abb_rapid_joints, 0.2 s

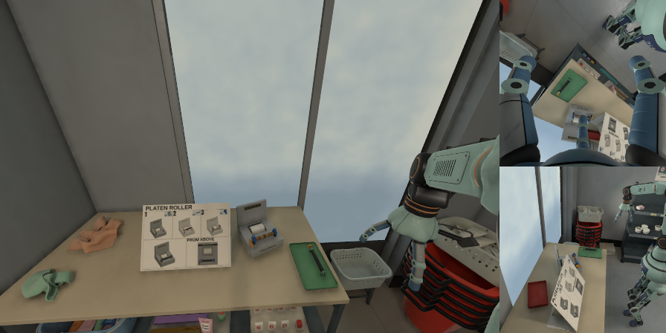R joints 47 2 105 3 69 -138, 286 -287 1201, 0 0 -100, 0 100 0, 142, tips 0 -82 147, 71 41 147, -71 41 147. Torso joints 322. Base. Camera 57 187 1609, 89 -23 -39, -25 -97 0
MoveAbsJ [46.6,2.5,105.4,3.2,69.4,-137.7], vmax, fine, tool0;
g_MoveTo 142.1;
Set_thumb [0.0,-81.8,146.7];
Set_index [70.7,40.7,146.7];
Set_middle [-70.8,40.7,146.7];
Set_torso [321.5];
Set_base [0.0,0.0,0.0];

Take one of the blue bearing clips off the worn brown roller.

MoveAbsJ [46.7,2.5,105.4,3.2,69.4,-137.7], vmax, fine, tool0;
Set_base [19.2,33.9,-1.2];
